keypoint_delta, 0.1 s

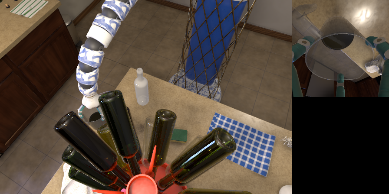R -313 972 494, -10 99 -14, -13 -15 -98, 111, tips 0 -63 147, 53 31 147, -56 33 147. Camera 1102, -4 86 51, 100 4 0

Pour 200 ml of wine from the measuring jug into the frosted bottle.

R501500500497498485501502514t500533497i458474490m543475493
